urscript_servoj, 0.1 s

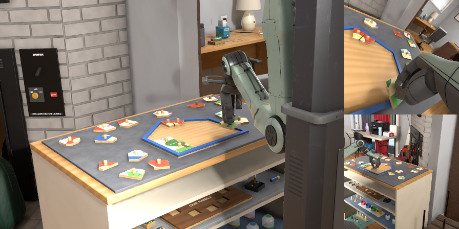R joints 13 -14 132 -14 -84 20, 440 -118 76, 0 -1 -100, 81 -59 0, 3, tips 19 45 148, 31 67 150, 8 67 150, -13 49 76. Torso joints 706. Base. Camera -801 851 615, 82 -48 -31, -52 -85 -5
servoj([0.2338, -0.2414, 2.3107, -0.2428, -1.4646, 0.3432])
rq_move(249)
set_thumb([0.019, 0.045, 0.148])
set_index([0.031, 0.067, 0.150])
set_middle([0.008, 0.067, 0.150])
set_ring([-0.013, 0.049, 0.076])
set_torso([0.706])
set_base([0.000, 0.000, 0.0000])

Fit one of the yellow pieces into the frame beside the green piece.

servoj([0.0683, -0.2454, 2.3154, -0.3601, -1.5281, 0.5465])
rq_move(255)
set_thumb([0.019, 0.047, 0.148])
set_index([0.030, 0.066, 0.150])
set_middle([0.008, 0.067, 0.149])
set_base([0.000, 0.000, 0.0005])
